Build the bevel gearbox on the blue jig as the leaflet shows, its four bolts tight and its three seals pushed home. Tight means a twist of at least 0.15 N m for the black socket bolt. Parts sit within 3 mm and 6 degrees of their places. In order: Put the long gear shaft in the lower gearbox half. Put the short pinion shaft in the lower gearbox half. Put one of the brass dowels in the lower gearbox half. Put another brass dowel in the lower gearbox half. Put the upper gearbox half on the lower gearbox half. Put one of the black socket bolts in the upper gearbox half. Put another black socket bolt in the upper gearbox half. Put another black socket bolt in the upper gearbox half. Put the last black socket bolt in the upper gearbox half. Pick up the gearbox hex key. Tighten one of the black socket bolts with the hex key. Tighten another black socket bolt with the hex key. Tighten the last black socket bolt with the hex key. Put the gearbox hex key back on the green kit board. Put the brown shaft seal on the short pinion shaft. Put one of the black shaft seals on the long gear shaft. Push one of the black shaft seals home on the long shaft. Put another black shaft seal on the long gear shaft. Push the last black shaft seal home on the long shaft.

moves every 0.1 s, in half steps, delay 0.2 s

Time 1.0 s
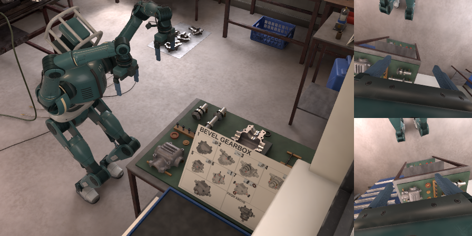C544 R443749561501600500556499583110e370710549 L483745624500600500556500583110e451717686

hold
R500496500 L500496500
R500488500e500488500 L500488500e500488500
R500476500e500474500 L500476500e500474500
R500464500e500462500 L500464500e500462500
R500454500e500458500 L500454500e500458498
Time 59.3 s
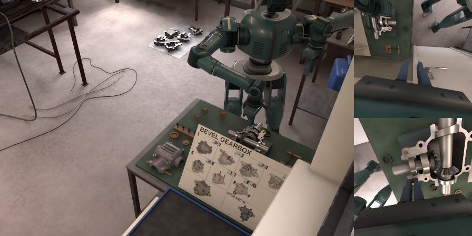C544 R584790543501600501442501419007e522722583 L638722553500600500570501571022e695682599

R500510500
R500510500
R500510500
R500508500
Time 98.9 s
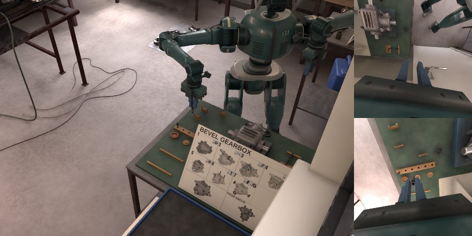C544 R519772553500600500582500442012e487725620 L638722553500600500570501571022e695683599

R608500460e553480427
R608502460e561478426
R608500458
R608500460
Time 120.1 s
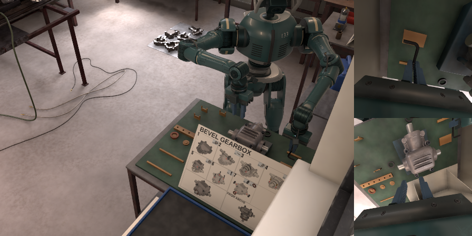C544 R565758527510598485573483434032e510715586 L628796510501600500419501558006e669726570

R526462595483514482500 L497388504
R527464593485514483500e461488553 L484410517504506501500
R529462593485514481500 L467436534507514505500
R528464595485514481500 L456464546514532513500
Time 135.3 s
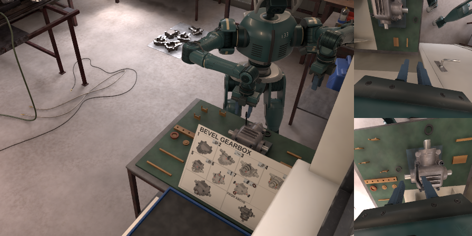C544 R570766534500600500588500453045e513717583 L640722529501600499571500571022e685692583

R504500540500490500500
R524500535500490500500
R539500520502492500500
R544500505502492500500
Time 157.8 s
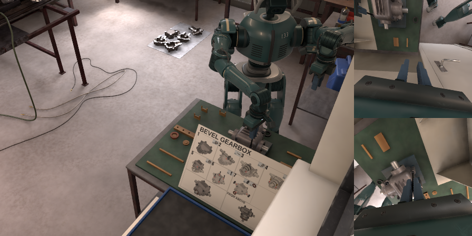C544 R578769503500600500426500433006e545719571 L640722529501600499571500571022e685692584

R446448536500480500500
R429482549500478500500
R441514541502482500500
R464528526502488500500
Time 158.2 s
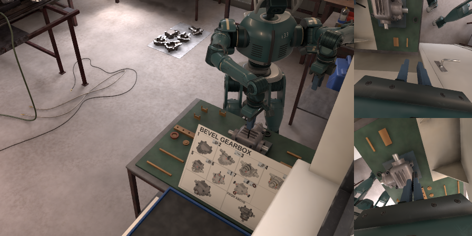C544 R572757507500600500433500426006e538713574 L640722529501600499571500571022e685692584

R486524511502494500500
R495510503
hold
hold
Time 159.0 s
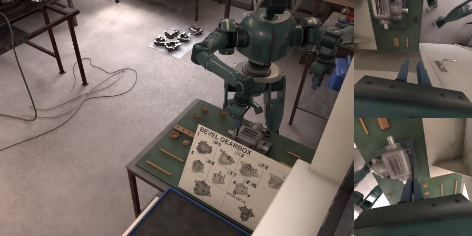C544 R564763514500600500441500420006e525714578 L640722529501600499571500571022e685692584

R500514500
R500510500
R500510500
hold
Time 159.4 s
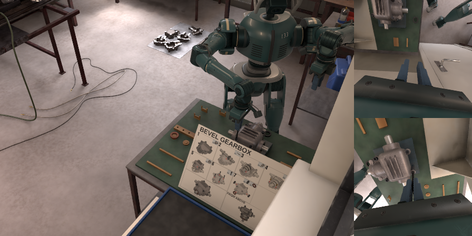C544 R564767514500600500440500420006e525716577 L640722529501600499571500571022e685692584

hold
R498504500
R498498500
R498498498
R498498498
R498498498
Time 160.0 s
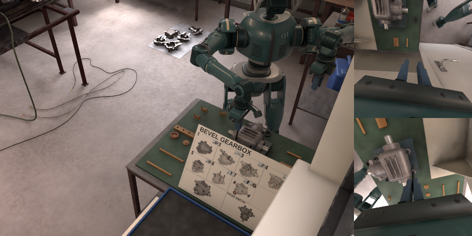C544 R564767514500600500440500420006e525717577 L640722529501600499571500571022e685692584

hold
hold
hold
R501502504
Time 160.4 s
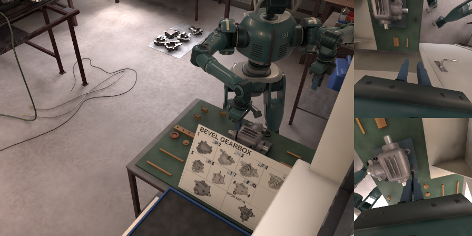C544 R563767513500600500440500420006e525716577 L640722529501600499571500571022e685692584

R501504506
R500504502
R498502498
R501502496
hold
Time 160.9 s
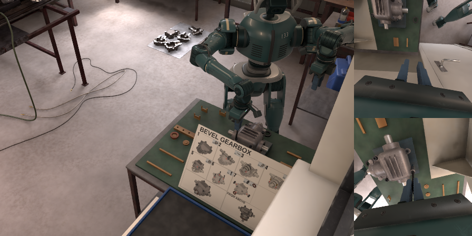C544 R563767514500600500440500420006e524717577 L640722529501600499571500571022e685692584

R502502498
R504502499
R504502501
hold
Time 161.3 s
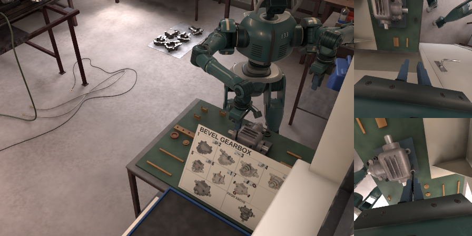C544 R563767513500600501440500420006e525717577 L640722529501600499571500571022e685692584

R502502502
R500502502
R498502502
hold
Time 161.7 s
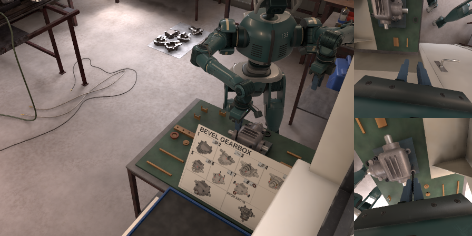C544 R564767514499600500440500420006e525717577 L640722529501600499571500571022e685692583

R498504500
R500508498
hold
hold
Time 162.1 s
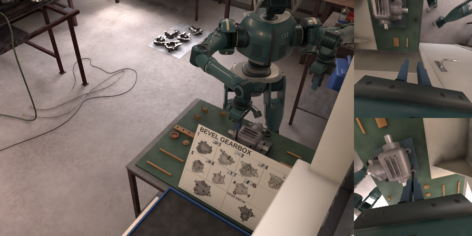C544 R563768514500600500440500420006e524717577 L640722529501600499571500571022e685692584

hold
R500502500500500500510
R500502500500500500508
hold
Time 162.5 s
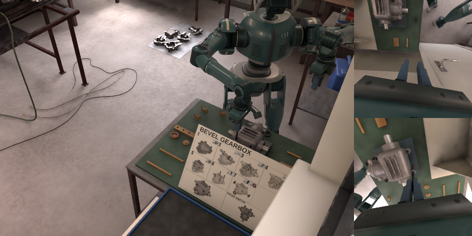C544 R563768514500600500440500420006e524717577 L640722529501600499571500571022e685692584

hold
R498494502500500500531
R491486506
R487482512
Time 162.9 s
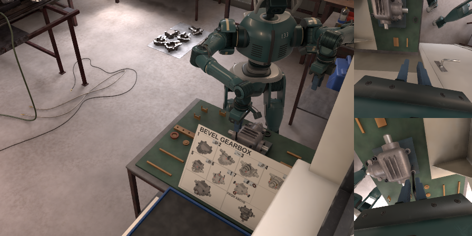C544 R563769514500600500440500420014e524717577 L640722529501600499571500571022e685692584

R491486517
R496490522
R501496527
R508498532500498500500
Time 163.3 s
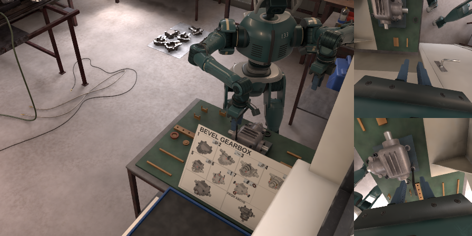C544 R562766516500600500440500420041e522716579 L640722529501600499571500571022e685692584

R519500536500494500500e486490511
R531500530500492500500
R539502518500492500500
R543502500500492500500
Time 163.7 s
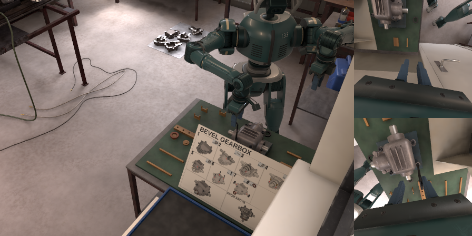C544 R563765522500600500442500419045e518715581 L640722529501600499571500571022e685692584

R539502479500492500500
R523500464502492500500
R506500458500490500500
R487500461500490500500
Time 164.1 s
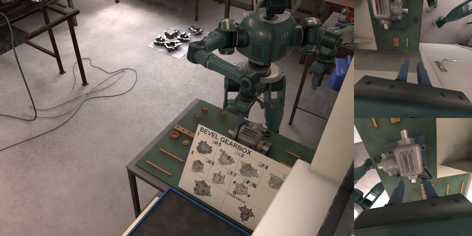C544 R571765523499600500446499416045e522714579 L640722529501600499571500571022e685692584

R472500468500492500500
R461500482500492500500
R453502499498492500500
R456500518498492500500
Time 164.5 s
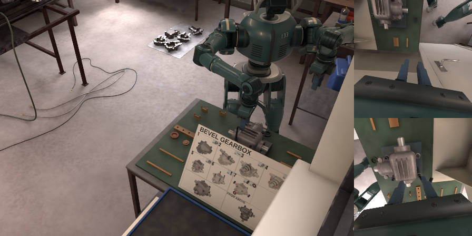C544 R570765515499600501452500412044e528715576 L640722529501600499571500571022e685692584

R467500534500492500500
R486500542500492500500
R506500544500490500500
R524500535500490500500
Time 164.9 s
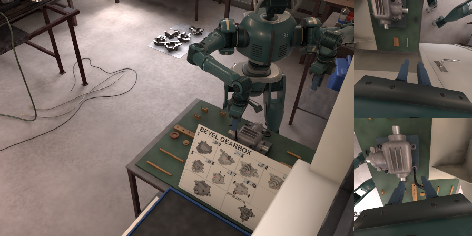C544 R561766518500600500457500410045e520716580 L640722529501600499571500571022e685692584

R536500523502492500500
R541500508502492500500
R541502490502492500500
R530502471500492500500
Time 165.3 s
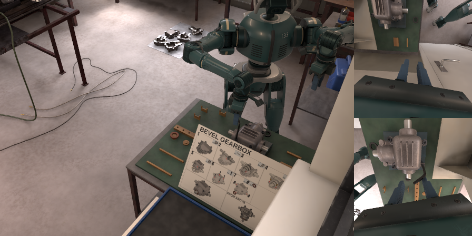C544 R565766525500600500463500407045e517715582 L640722529501600499571500571022e685692584

R516502460500492500500
R496500456500492500500
R477500461500490500500
R465500473498490500500
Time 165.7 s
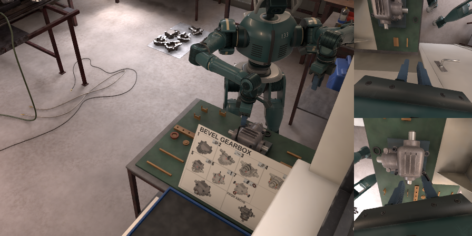C544 R571766520499600500469500405045e524716578 L640722529501600499571500571022e685692584

R455500489498492500500
R455500510500492500500e468494516
R460500527500492500500
R476500538500492500500
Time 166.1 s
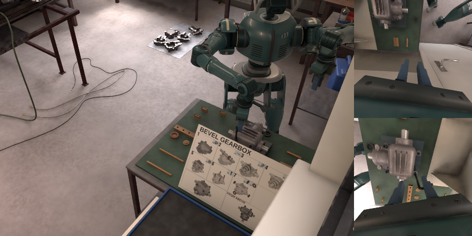C544 R565766515499600500475500403044e524717577 L640722529501600499571500571022e685692584

R493500544500492500500
R515500540500492500500
R531500530500492500500
R540500516502492500500
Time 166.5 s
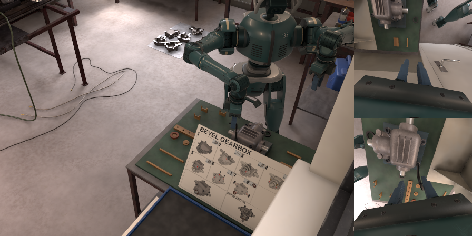C544 R560766522499600500481500402045e516716582 L640722529501600499571500571022e685692584

R541500498502490500500
R537502479500490500500
R523502466500492500500
R506500458500492500500
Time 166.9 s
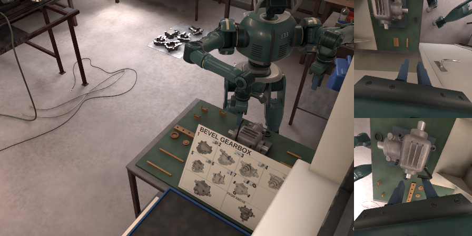C544 R567766525499600500487500401045e518715581 L640722529501600499571500571022e685692584

R488500459500492500500
R472500466500490498500
R459500480500492500500
R461500492498494500500
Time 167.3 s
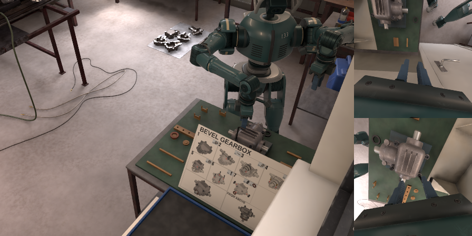C544 R569766517499600500494500400045e524716577 L640722529501600499571500571022e685692584

R478500498
hold
hold
hold
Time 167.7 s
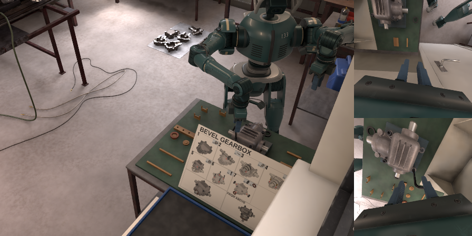C544 R562766515500600500498500400045e522717578 L640722529501600499571500571022e685692584

hold
R485500513500496500500
R472500527500492500500
R476500540500492500500
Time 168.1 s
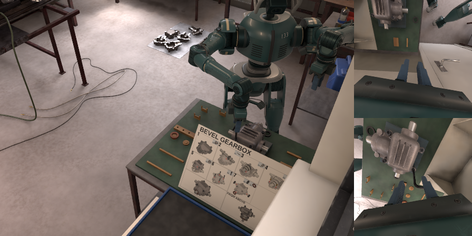C544 R562766515500600500498500400045e522717578 L640722529501600499571500571022e685692584

R493500544500492500500
R515500540502492500500
R529500530502492500500
R538500514500492500500
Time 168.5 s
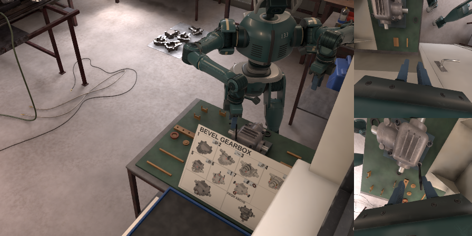C544 R558766522500600499504499400045e515717583 L640722529501600499571500571022e685692584

R542500496500490500500
R537502479502490500500e536492481
R525502466502492500500
R506500458500492500500
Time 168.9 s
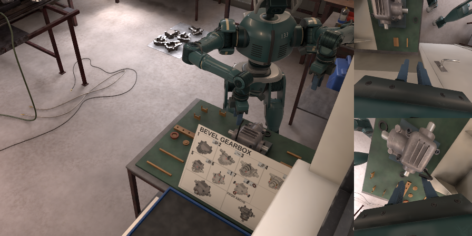C544 R565766525499600500510500400045e516717582 L640722529501600499571500571022e685692583

R488502459500492500500
R470500466500490498500
R459500480500490500500
R455500499498492500500
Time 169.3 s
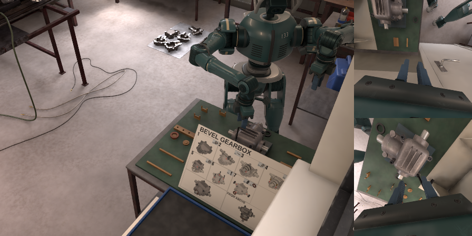C544 R567767517499600500516501401045e524716578 L640722529501600499571500571022e685692584

R459502512498492500500
R480504506500482498500
R503508494503470496485
R516510489505466495500
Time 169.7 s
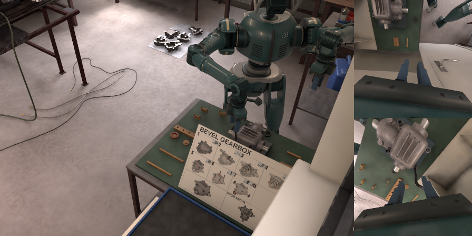C544 R559767516500600500523500403045e519717580 L640722529501600499571500571022e685692584

R519510487504466493500
R519510487504466493500
R516510489503468494500
R511506494501478496500
